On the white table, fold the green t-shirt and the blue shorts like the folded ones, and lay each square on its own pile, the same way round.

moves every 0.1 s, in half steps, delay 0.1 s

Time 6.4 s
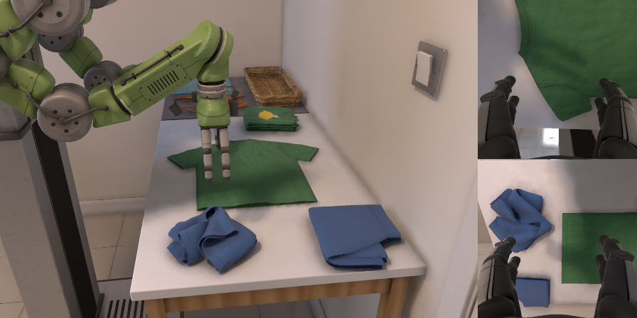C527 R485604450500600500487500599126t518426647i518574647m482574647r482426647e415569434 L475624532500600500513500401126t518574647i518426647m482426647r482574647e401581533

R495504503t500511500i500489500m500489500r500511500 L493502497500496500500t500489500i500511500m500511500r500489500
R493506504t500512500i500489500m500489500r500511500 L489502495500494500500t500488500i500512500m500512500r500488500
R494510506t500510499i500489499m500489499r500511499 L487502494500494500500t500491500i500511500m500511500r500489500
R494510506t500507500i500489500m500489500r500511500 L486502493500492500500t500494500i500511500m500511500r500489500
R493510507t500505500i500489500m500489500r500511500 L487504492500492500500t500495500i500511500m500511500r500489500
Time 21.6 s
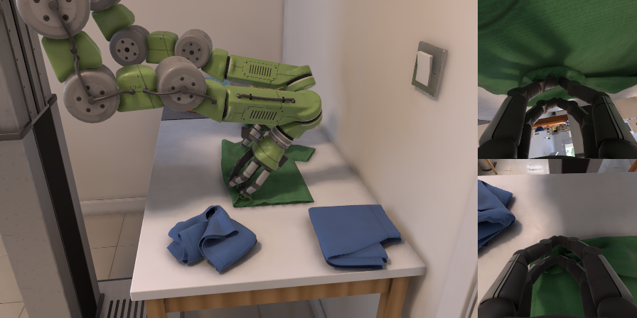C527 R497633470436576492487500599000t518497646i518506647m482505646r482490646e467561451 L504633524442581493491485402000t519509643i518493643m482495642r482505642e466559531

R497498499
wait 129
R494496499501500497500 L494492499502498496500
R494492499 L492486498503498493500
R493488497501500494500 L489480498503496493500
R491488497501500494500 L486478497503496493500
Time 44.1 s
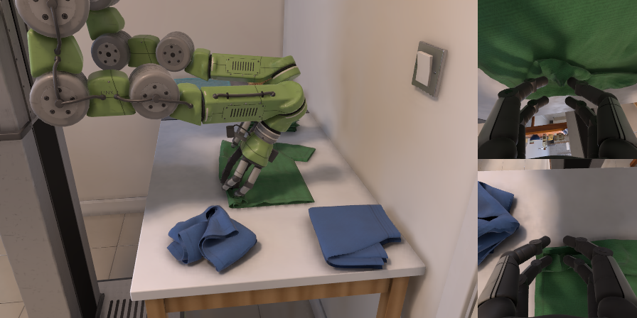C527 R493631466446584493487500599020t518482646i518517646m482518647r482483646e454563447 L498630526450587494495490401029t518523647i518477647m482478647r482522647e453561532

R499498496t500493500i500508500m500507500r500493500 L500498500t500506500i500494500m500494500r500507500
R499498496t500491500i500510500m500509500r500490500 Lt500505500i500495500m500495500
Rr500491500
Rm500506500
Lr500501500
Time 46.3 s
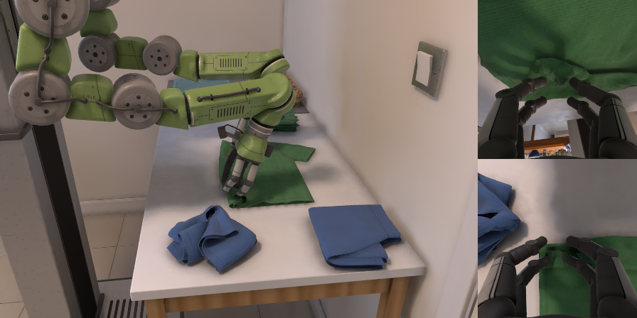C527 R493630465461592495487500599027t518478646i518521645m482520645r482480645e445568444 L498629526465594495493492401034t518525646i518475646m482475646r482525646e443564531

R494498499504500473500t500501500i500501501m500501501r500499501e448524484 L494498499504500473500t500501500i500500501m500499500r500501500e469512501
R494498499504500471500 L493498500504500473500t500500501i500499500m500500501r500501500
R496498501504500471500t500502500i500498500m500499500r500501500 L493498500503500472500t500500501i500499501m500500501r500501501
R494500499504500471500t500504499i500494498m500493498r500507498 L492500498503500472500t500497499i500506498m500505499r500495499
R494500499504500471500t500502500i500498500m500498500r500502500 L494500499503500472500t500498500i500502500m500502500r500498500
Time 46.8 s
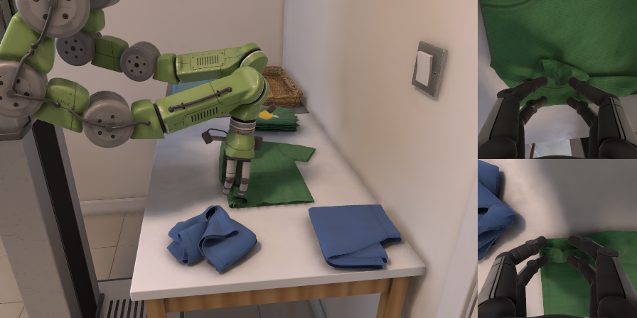C527 R493630465487599499487500599032t518476647i518524647m482524647r482476647e430576439 L498629526489599498492498400032t518524647i518476647m482476647r482524646e427568531

R496502501503500472500t500503499i500495499m500494499r500506499 L494504499504500473500t500496499i500505499m500504499r500496499
R496502501503500472500t500501501i500500501m500501501r500499501 L494506499504500473500t500493499i500508498m500509498r500492498
R494504499504500473500t500503499i500496499m500495499r500505499 L494506499504500473500t500499500i500502500m500502500r500498500
R494506499504500473500t500501500i500500501m500501500r500499500 L494506499503500476500t500501501i500498501m500499501r500501501
R496506501503500476500 L493508497503500479500
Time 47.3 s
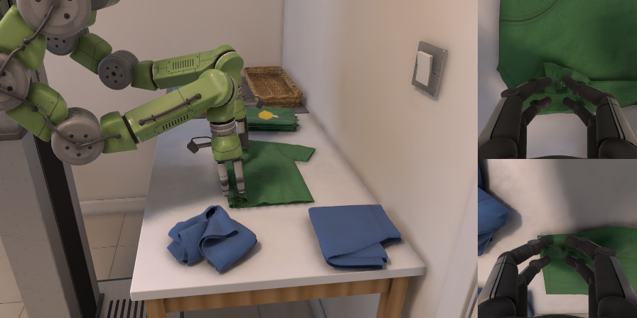C527 R493631465513599502487499599025t518480646i518520646m482519646r482481646e415583433 L497630526515599502492503400017t518518646i518484645m482484645r482517645e411574532

R497508499503500479500t500500501i500500501m500501501r500499501 L495508496503500479500i500499501m500499501r500502501
R497508499502500482500t500502500i500495499m500495499r500505499 L496508498502502482500t500499500i500499500r500500501
R497506499502500484500t500501500i500499499m500499500r500501500 L497508499502500484500
R502504499501500490500 L502506499r500499500
R507502500i500502501 L509502499501500497500
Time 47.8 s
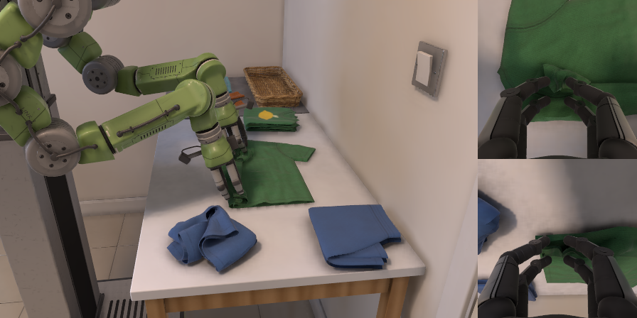C527 R493633465533594504487500599020t518482646i518517646m482517646r482483646e405586428 L497633525534594504493507400023t518519647i518481647m482481647r482519647e400578533

R511500502i500501501 L512502499
R514500503 L516500499i500501500
R514500503 L516500499
R516500502 L516500499
R516500502 L518498498
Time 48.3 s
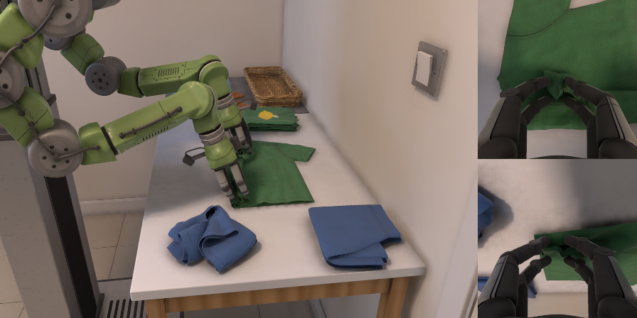C527 R497633466533594505487500599022t518481646i518519647m482518646r482482646e408586429 L501633525534594504493507401022t518519647i518481646m482481647r482519647e404579533

R516500502 L519498497
R517498501 L519500497
R518500502 L521500498
R518500502 L522500497
R518500502 L522500497
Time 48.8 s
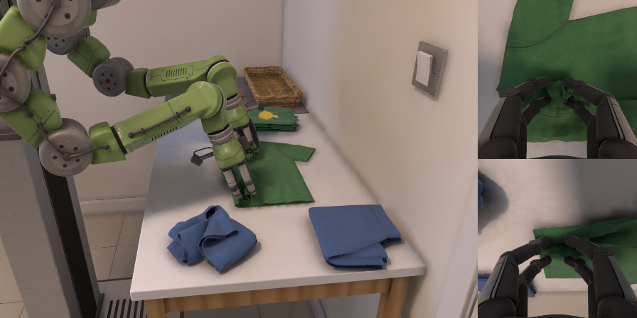C527 R501633466533594505487500599022t518482646i518519647m482518646r482482646e412587431 L506633525534594504493507401022t518519647i518481646m482481647r482519647e409579532

R518500502 L519500497
R518500502 L521498498
R518500502 L522498497
R518498502 L522500497
R516498502 L519500497
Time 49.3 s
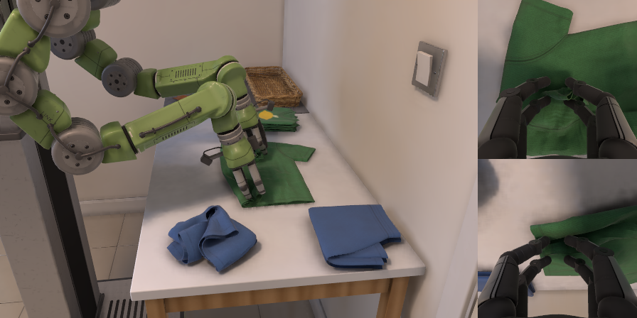C527 R508634467533594505487500599022t518482646i518519647m482518646r482482646e418588434 L513633524534594504493507401022t518519647i518481646m482481647r482519647e417579531

R516500502 L518500498
R516500502 L518498498
R513498501 L515498497
R513498501 L515498497
R511500502 L513500498
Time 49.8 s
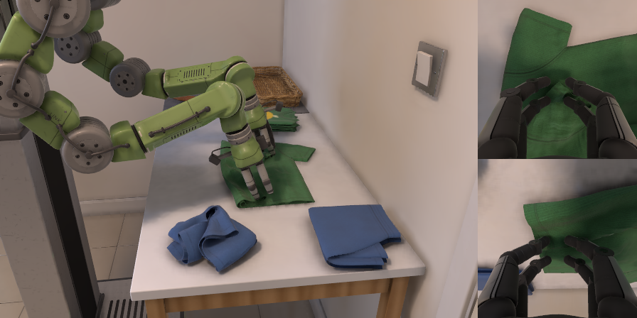C527 R512634468533594505487500599022t518482646i518519647m482518646r482482646e421588436 L519634523534594504493507401022t518519647i518481646m482481647r482519647e422579530

R511500502 L512500499
R510498501 L511498498
L506498498
hold
R498498501
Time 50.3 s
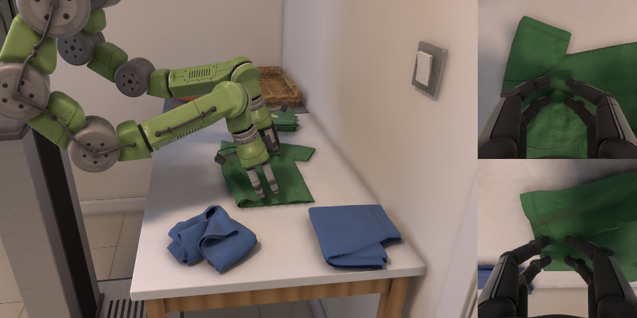C527 R515634468533594505487500599022t518482646i518519647m482518646r482482646e423588436 L522634523534594504493507401022t518519647i518481646m482481647r482519647e424579530

hold
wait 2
R503492501t500494500i500506499m500507500r500494500e500498500 L501492502500502500500t500505500i500494500m500494500r500506500e507516500
R506484501499502503500t500489500i500511499m500512500r500488500e515488504 L504486502501504502500t500511500i500489500m500489500r500511500
R508478502499502506500i500510500 L506482501501504502500t500510500
R513476501499500506500t500494500 L508478502501504502500m500493500
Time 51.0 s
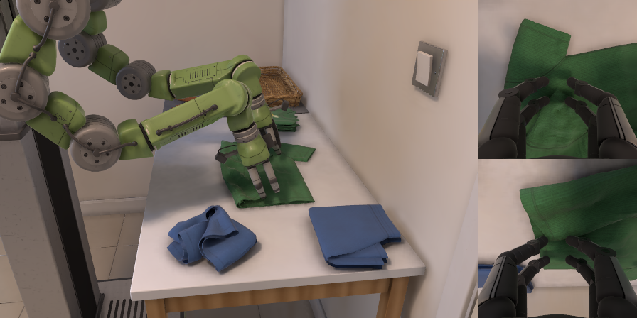C527 R515632468533594504488500599031t518476646i518523646m482523646r482477646e425587437 L522632523533594504491507401031t518524647i518477646m482477647r482523647e425580530

R514480503499500506500 L509480503502504503500
R516482502499500506500 L512480504502506503500
R518484502500500507500 L515482504502506503500
R521486503500500507500 L515486504501508504500
R524490503498500508500 L519488504501510504500
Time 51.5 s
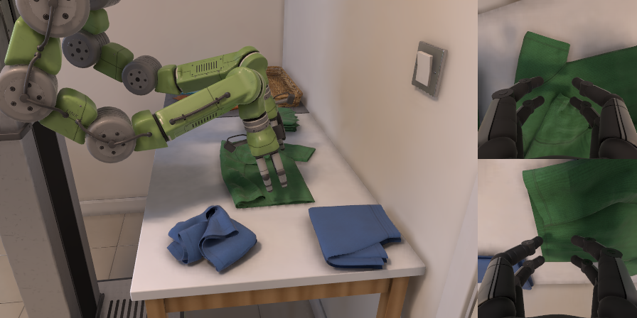C527 R520627469526596504488499599043t518470646i518529647m482530646r482470646e434583440 L526627524531595504486509401044t518530647i518470646m482470647r482530647e431576530

R524492503498500508500 L521490506503512505500
R527492504498500508500 L522492507503512505500
R529492504498500508500 L523492506503512505500
R529492504500500507500 L525492505503512505500
R528494503500500507500 L525494505502512503500
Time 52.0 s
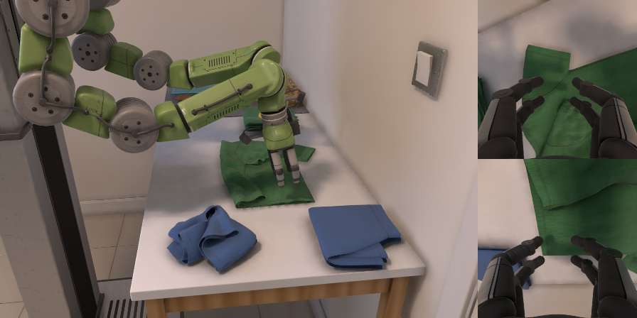C527 R528625470518598502488500599043t518470646i518529647m482530646r482470646e446579444 L532625526526597503474510404044t518530647i518470646m482470647r482530647e441572530

R528494503500500507500 L523494506502510503500
R528494506499500506500 L523494506502510503500
R525496505499500506500 L523496506501510504500
R524496503499500506500 L521496506501508504500
R523498502499500506500 L518496505502508503500
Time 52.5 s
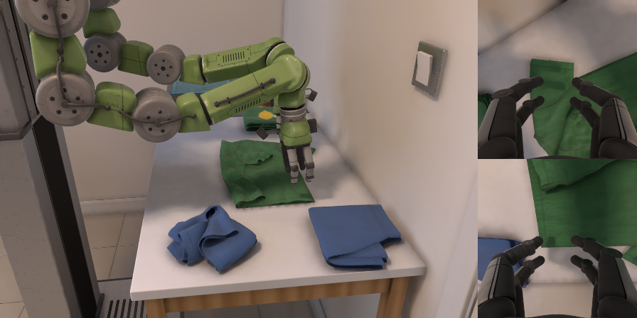C527 R536624471512599501488500599043t518470646i518529647m482530646r482470646e457574447 L540624527522598502464510407044t518530647i518470646m482470647r482530647e449569530

R519498504501500504500 L515496504503506501500
R509498503 L508498502
R502496499500500500500 L500498500500502500500
L497498499
R497498499
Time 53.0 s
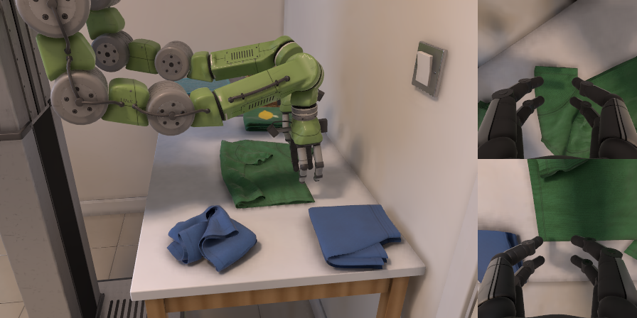C527 R540624471508600501488500599043t518470646i518529647m482530646r482470646e461573448 L542624528521598502460511409044t518530647i518470646m482470647r482530647e452567530

hold
hold
hold
R498500501
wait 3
R497498499500494500500t500504500i500495500m500495500r500504500 L498498501500494500500t500495500i500505500m500506500r500495500
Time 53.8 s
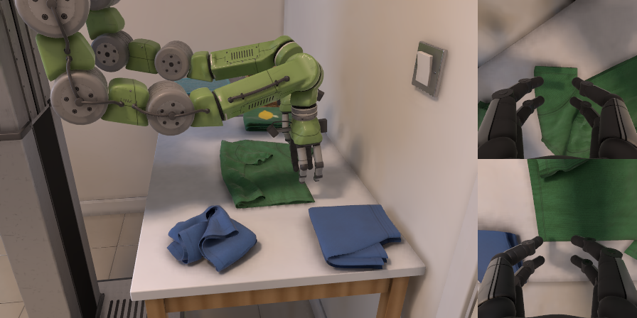C527 R540625472509600501488500599043t518470646i518529647m482530646r482470646e461573448 L542624528521598502460511409044t518530647i518470646m482470647r482530647e452567530

R498498497500488500500 L498498501498486501500
R498498497498484501500t500504500i500495500r500504500 L497498499497484502500t500495500r500495500
R497500499498482501500t500504500i500496500m500496500r500504500 L499500498497482502500t500497499i500504499m500505499r500496499
R497500499498480501500t500504500i500497500m500496500r500504500 L500500500498480501500t500489497i500516496m500516495r500484495
R496498498498480501500t500502500i500496499 L501498502498480501500t500498499i500503499m500504499r500496499
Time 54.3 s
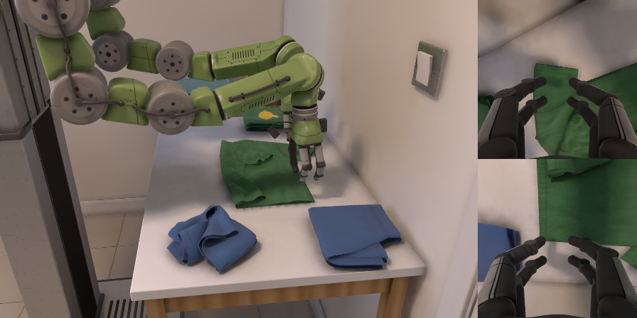C527 R539625471508600502477500597033t518475646i518524647m482525646r482474646e461572448 L542624528519598503471508405033t518524646i518475646m482476647r482524647e453567530

R498498497499478498500t500511497i500483494m500484495r500516495 L498498501497478502500t500492498i500511497m500512497r500488497
R496500498499476498500t500501500i500498500m500498500r500502500 L498500501497476502500t500504502i500493503m500492503r500507503
R496500498498476501500t500508498i500490497m500489497r500511497 L499500503497476502500t500504502i500494502
R496500498498476501500t500495502i500508503m500507503r500494503 L501500502497476502500m500491502
R497500499498474501500i500507502m500506502 L501500502497474502500
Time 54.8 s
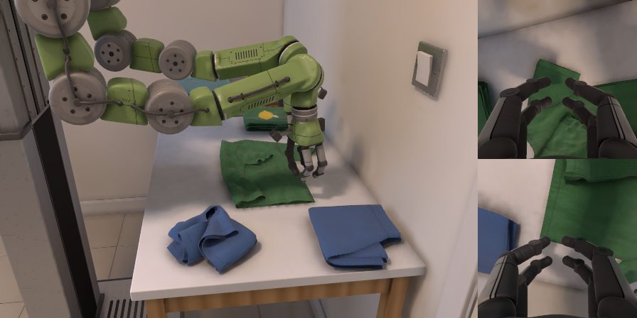C527 R539625471507600502454502589014t518483645i518514644m482514644r482485644e461571447 L543624528516599504494505400027t518522646i518479646m482479647r482521647e456566530

R496502498498472501500r500493502 L501500502497472502500
R498502497498472501500 L498502501497472502500
R496502498498472501500 L498502501497472502500
R496502498498470501500 L501502502497472502500
R495504496498470501500 L502502503495470503500
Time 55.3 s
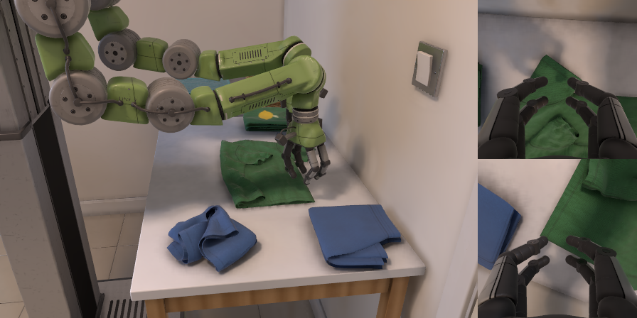C527 R539626470505600502432502574028t518478647i518522647m482522647r482478646e461570447 L543625529512599505521502402030t518523647i518477646m482477647r482523647e459566530

R496504498498470501500 L502502503495470503500
R496504498498470501500 L499504503497470502500
R496502498498470501500 L499504503497470502500
R495504496498470501500e503490501 L501504502497470502500
R496504498498472501500 L502504503497472502500
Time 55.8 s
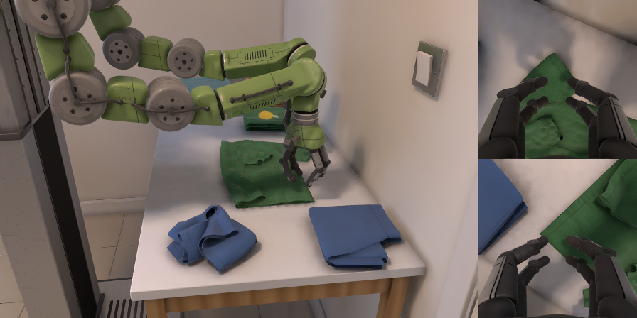C527 R538627470504600502415502553028t518478647i518522647m482522647r482478646e462570447 L544626530508600504545500411030t518523647i518477646m482477647r482523647e461565530

R496506498498472501500 L502506503496472501500
R496506498497472499500 L499508503495472503500
R496504498497472499500 L501504504497472502500
R496504498498472501500 L501504504497474502500
R496504498498474501500 L501506502497474502500
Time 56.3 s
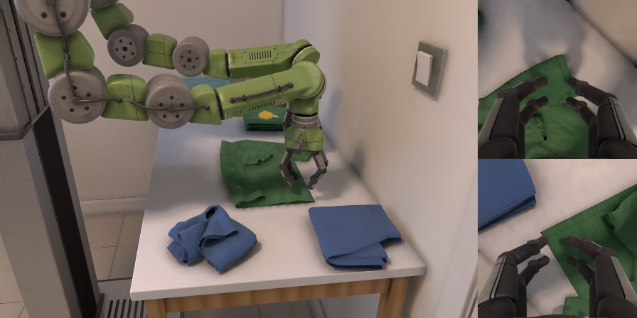C527 R538629469503600501404502528028t518478647i518522647m482522647r482478646e461569447 L545628530505600502568498427030t518523647i518477646m482477647r482523647e464565531

R498506497498476501500 L501506502497476502500
R495510496498476501500 L499508503498478501500
R495512496500478500500 L499510503498478501500
R496516498501480502500 L501514502499478503500
R496516498499482503500 L501516502499480503500
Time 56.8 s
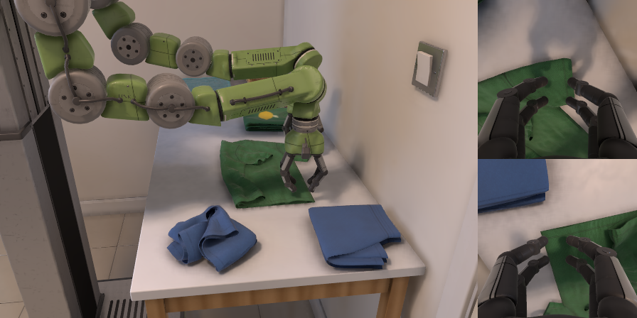C527 R537632468501600500400501503028t518478647i518522647m482522647r482478646e462569447 L546631531502600500584498446030t518523647i518477646m482477647r482523647e467564532

R498516497498482501500 L501518502499482503500
R496514498500484500500 L501516504498484501500
R497512499500486500500 L499514503498486501500
R497506499500492500500 L498506501500492500500
hold
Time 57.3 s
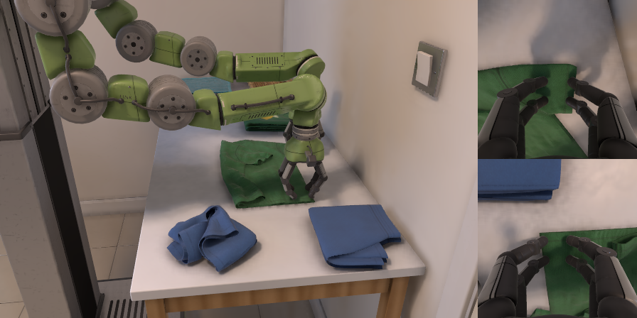C527 R537636468500600500401500489028t518478647i518522647m482522647r482478646e462569447 L547636532500600500591500459030t518523647i518477646m482477647r482523647e469565532

L497498499
hold
hold
R497502499 L498500501
L498502501
R499504498 L497504499
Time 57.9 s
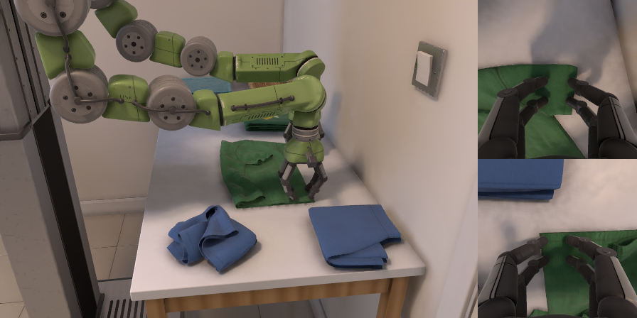C527 R537637468500600500401500488028t518478647i518522647m482522647r482478646e462569447 L547637532500600500592500460030t518523647i518477646m482477647r482523647e469565532

L497504499
R498502501 L497504499
L497506499
R498502501 Lr500501500
R499504498
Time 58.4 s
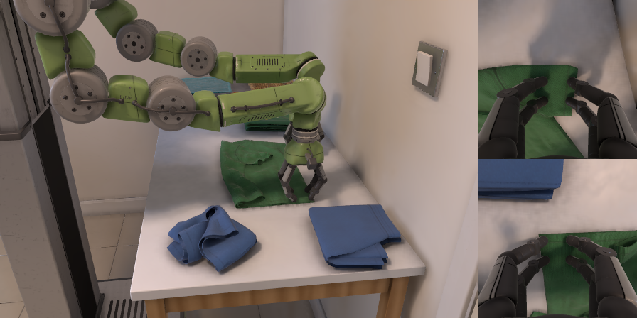C527 R537637468500600500401500488028t518478647i518522647m482522647r482478646e462570447 L547637532501600500592499460030t518523647i518477646m482477646r482522647e469565532

hold
R497504499
R498506501m500501500 L496506501
hold
Lr500502500
Li500500501
hold
Lm500500501
Rt500499500
Rr500499501
hold
Rt500502500i500498501m500498501r500501501 Lt500499500i500502500m500502500r500498500
R496506498t500507498i500491498m500491498r500509497 Lt500496499i500507498m500506498r500495499
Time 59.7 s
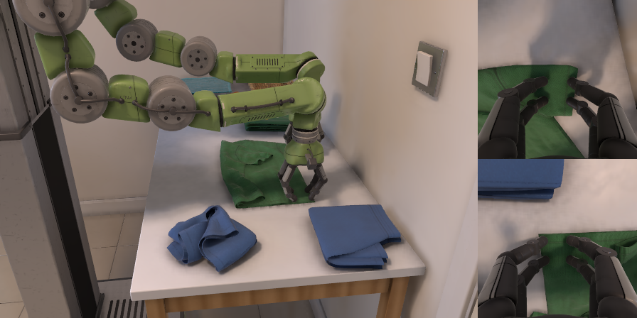C527 R537638468500600500401500488028t518478647i518522646m482522646r482479647e463570447 L547637532501600500592500460030t518523647i518477647m482477647r482523646e470565532

R493506497t500515495i500479493m500480493r500520492 L494506502t500488496i500517494m500517494r500484495
R492506498t500523490i500467484m500467484r500533484 L492506503t500479492i500530487m500530487r500471488
Rt500524488i500467481m500467481r500533481 L491504504t500473487i500536479m500537479r500463480
R493502500t500517492i500478487m500476487r500524487 L492502503t500479490i500528484m500528484r500472484
Rt500517492i500477487m500475487r500525487 L491502501t500481491i500525486m500526486r500474486
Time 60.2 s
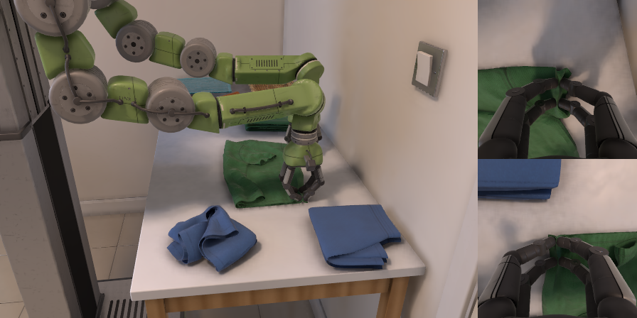C527 R536638467500600500401500488000t518491643i518506642m482508642r482492642e461571447 L546638532500600500592500460000t518510643i518494641m482493641r482509642e468566532

R492504498t500517491i500476486m500474486r500525486 L491504501
R492506498t500520489i500473483m500472483r500528483 L492504503t500480489i500528483m500528483r500471483
R492506498t500521489i500470482m500469481r500531481 L491506504t500478488i500530481m500530481r500469481
Rt500522488i500470481m500469480r500531480 L491508504m500530480
R492508498r500532480 Lr500468480
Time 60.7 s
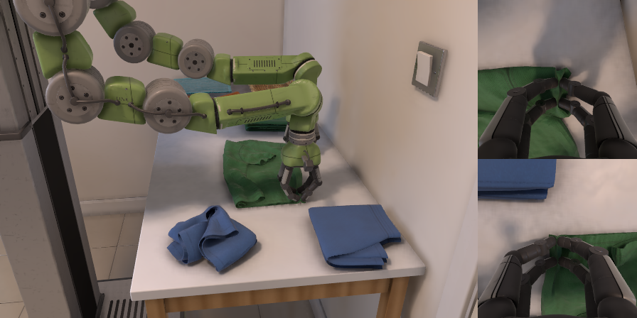C527 R535638467500600500401500488000t518491643i518507643m482508643r482492643e460571446 L545638533501600500591499460000t518509643i518494642m482494642r482509643e467567533

Ri500469480m500468480 L491508501t500477487m500531480
R493508500
L494508502
Rt500523487 Li500530480
Rm500468479
Rr500533479
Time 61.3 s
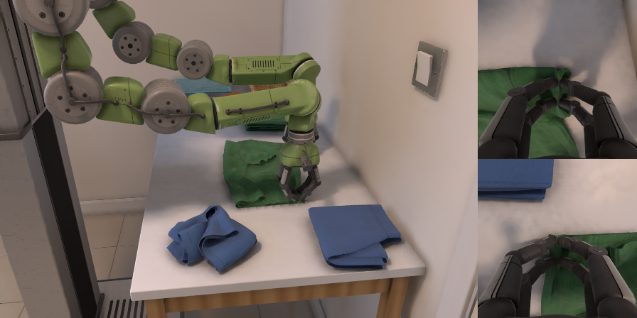C527 R534638467501600500401501488000t518491644i518507643m482508643r482492643e460571446 L544638533501600500591499460000t518509643i518494642m482494643r482509643e467567533

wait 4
R494508499 L491500501499496503500
R493506500500498500500 L491494501498490501500
R493504500 L493488500499488498500
R492502498500500500500 L490482499500488500500
R492500498 L489476498500488500500
R494498499499500498500 L486476497499488498500
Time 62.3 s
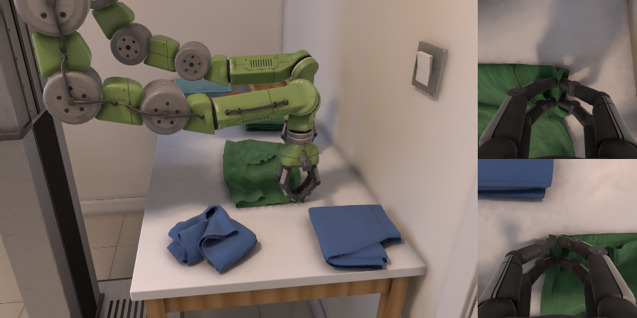C527 R534638467501600500401501487000t518491644i518507643m482508643r482492643e459571446 L543636533501600499594499467000t518509644i518494642m482494643r482509643e465568533

R494496499501500497500 L484478498499488498500
R493494500501500497500 L483478499499486498500
R493494500i500468479 L481476496499484498500
R492494498501500497500 L478476496499484498500
R492492498 L474478498500484500500
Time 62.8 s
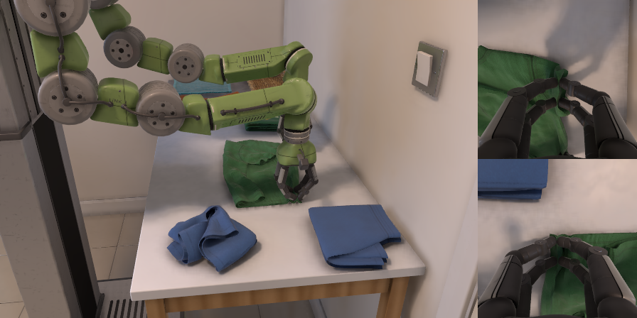C527 R533637467502600500401503487000t518491644i518507643m482508643r482492643e457572446 L539630532503600499598497480000t518509644i518494642m482494643r482509643e459570533

R492492498 L472480497500484500500
R493492500501500497500 L469480497499484498500
R492494498 L468480495499484498500
R489494498499500498500 L466482496499482498500
R490492499501500497500 L463486496499482498500
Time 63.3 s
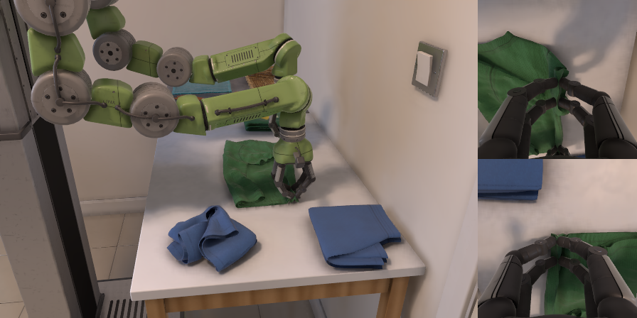C527 R531636467505600501401505487000t518491644i518507643m482508643r482492643e454573445 L531624532505600499600495495000t518509644i518494642m482494643r482509643e451572532

R488494501501500497500 L462488497500482500500
R489496498 L461490495500482500500
R489496498501500497500 L461494495499482498500
R490496499 L462496494499482498500
R490498499501500497500 L462500494499482498500
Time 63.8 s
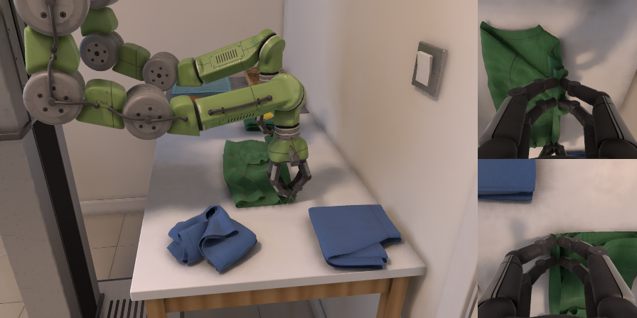C527 R528634467507600501401507488000t518491644i518507643m482508643r482492643e449574444 L520621530507600499599493514000t518509644i518494642m482494643r482509643e439576532

R490498499 L463502496499482498500
R489498498499500498500 L463506496499482498500
R490496499499500496500 L466508496499482498500
R490500499 L469510497500484500500
R492500498 L471512496500484500500
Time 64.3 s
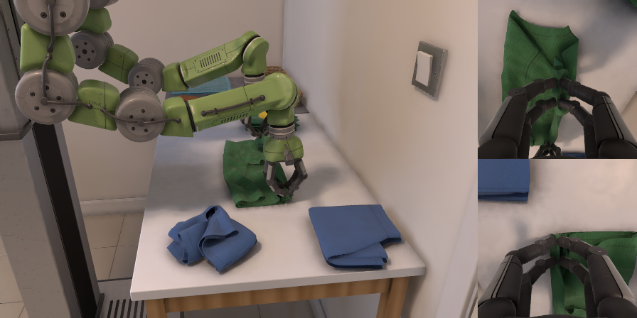C527 R526634466510600501401510488000t518491644i518507643m482508643r482492643e446575443 L511623529510600500595491531000t518509644i518494642m482494643r482509643e430580532

R493500497 L473512496499484498500
R493502497501500497500 L476514497499484498500
R493502500 L479516497499484498500
R493502500 L482516498499486498500
R494502499501500497500 L484516498499488498500
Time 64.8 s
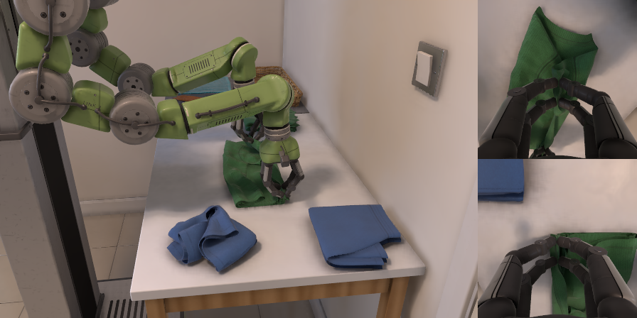C527 R525634466511599501401511488000t518491644i518507643m482508643r482492643e444575442 L505626528511599500589490544000t518509644i518494642m482494643r482509643e424583532

L487518499499488498500
R497502499 L489516498500488500500
R497502499499498498500 L491516497500488500500
R497502499 L493514500501488497500
R497502499501500497500 L493512500501490497500
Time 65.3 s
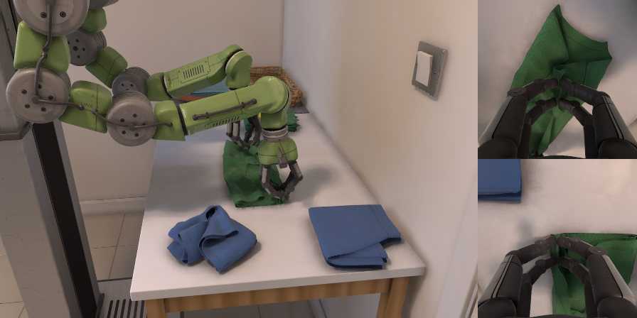C527 R524635466513599501402513487000t518491644i518507643m482508643r482492643e442576442 L502631528512599501583489555000t518509644i518494642m482494643r482509643e419587532

L496506501
hold
L500500500
hold
hold
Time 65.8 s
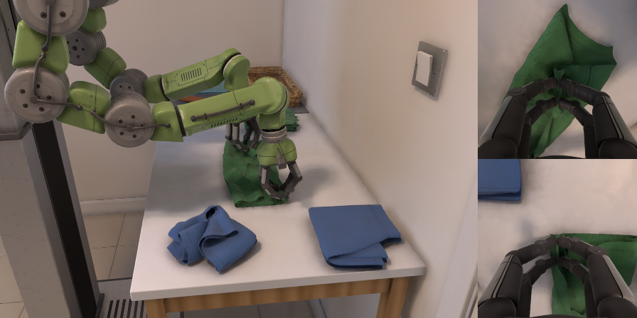C527 R524636466514599502402514487000t518491644i518507643m482508643r482492643e442576442 L502633528513599502581488557000t518509644i518494642m482494643r482509643e419587532

hold
R500496500499500503500 L497498499499498503500
R503492501499500506500 L499498498498498504500
R506490501500500507500 L500496500499500506500
R508490502500500507500 L501496502500500507500
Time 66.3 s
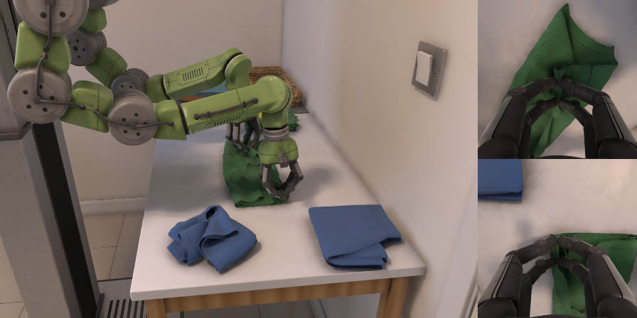C527 R524635466511599501401511487000t518491644i518507643m482508643r482492643e443576442 L502633528511599501581491558000t518509644i518494642m482494643r482509643e420587532

R508490502498500508500 L502496499498500508500
R507490500498500508500 L502496499498500508500
R507488500498502508500 L500496500498500508500
R508488502500502507500 L500496500499500506500
R507490503500500507500 L500496500499500506500
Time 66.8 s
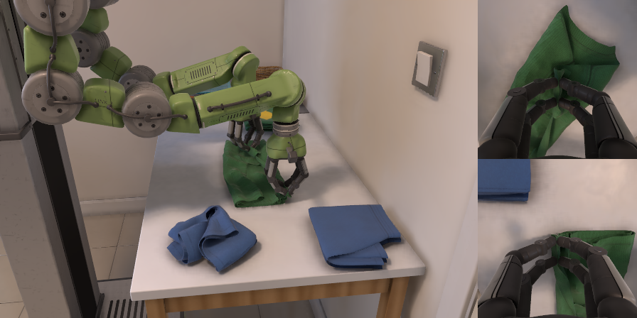C527 R527632467502600500401502488000t518491644i518507643m482508643r482492643e452572444 L502632528503600500581498558000t518509644i518494642m482494643r482509643e425584532

R503492501499500506500t500522487i500470480m500469480r500531480 L499498498499500506500i500530481
R497494499498500504500t500520489i500473483m500472483r500529483 L496498498499500506500t501478488i500529482m500530481r500469481
R490498499501500504500t500519490i500474485m500473484r500527484 L492500496498500504500t501479489i500528483m500529482r500470482
R487498499501500504500t500513494i500481490m500480490r500520490 L491498494498500504500t501485492i500521489m500521488r500477488
R489496498499500506500t500501500i500497499m500496499r500504499 L491496494496500505500t500498499i500503499m500504498r500495498
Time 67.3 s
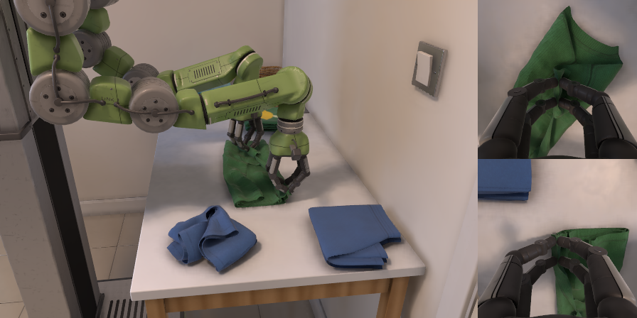C527 R526631467497600500401497488000t518491644i518507643m482508644r482492643e454570445 L501632527498600498581503558000t518509644i518494643m482493643r482509643e427583532

R490498499498500508500t500492502i500510503m500508503r500491503 L492496496496500505500t500508502i500490503m500490503r500508503
R488500501498500508500t500492502i500511503m500509503r500491503 L493498497494500506500t500508503i500488504m500489504r500509504
R488500501500500507500t500487502i500516503m500515502r500485503 L493500497494500506500t500513503i500482504m500484504r500515504
R488498501500500507500t500496501i500506501m500506501r500494501 L492498496494500506500t500505501i500493502m500493501r500506501
R487498499498500508500t500494500i500507500m500507500r500493500 L492498496497500507500t500506500i500493500m500493500r500507500
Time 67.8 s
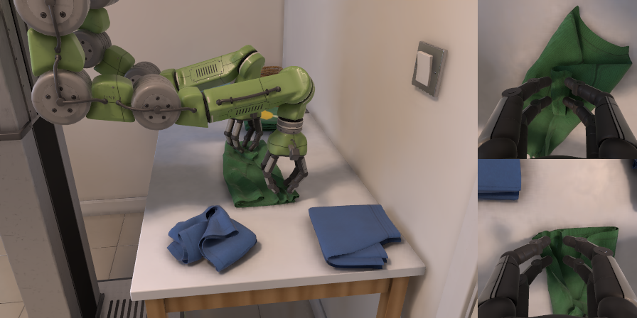C527 R523631467490599499401490488025t519480647i518520647m482520647r482480647e455568445 L500632525492599493581510558026t518521647i518479647m482480647r482520647e428582532

R489498498498500508500t500498500i500502500m500502500r500498500 L492498496497500507500t500500499i500499499m500499499r500501499
R490500499500500507500t500493500i500507500m500507500r500493500 L492498496496500505500t500506500i500494500m500494500r500506500
R490498499499500506500t500498500i500503500m500502500r500497500 L492500496496500505500t500502500i500498500m500498500r500502500
R489498498499500506500t500494500i500507500m500507500r500493500 L492500496496500505500t500507500i500493500m500493500r500507500
R490498499501500504500t500495500r500495500 L492498496498500504500m500494500
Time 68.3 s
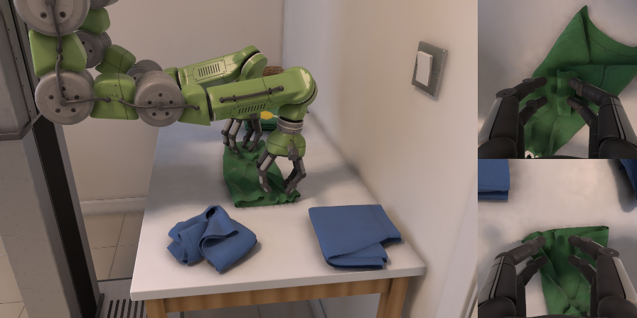C527 R521631466483599498402483488035t519474647i518526646m482525647r482475647e457567446 L498631524487599490580516557035t518526647i518475647m482475647r482525647e430581532

R490500499499500503500 L491498494497500502500i500495500r500505500
R487500499i500502500 L490498492
R486502500499500503500r500499500 L488498493498500501500
R486502500 L486500493499500503500
R483502499499500503500 L487500492
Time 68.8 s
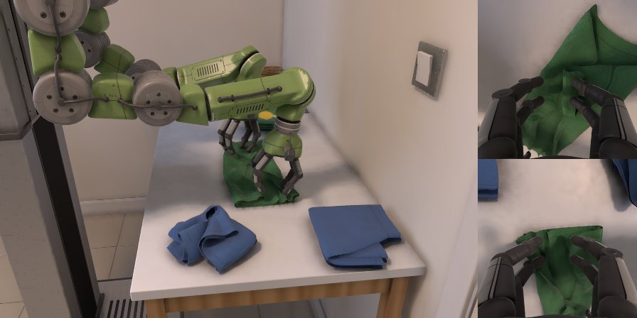C527 R518631466481598498403481488044t519470647i518529646m482530647r482471647e456567446 L496631523485598489580519557043t518530647i518470646m482470647r482530647e429580532

R483502499 L486500490499500503500
R483502499499500503500 L483500489
R480502499 L482500491498500501500
R479500497499500503500 L483498489497500502500
R481500496499500503500 L483500489
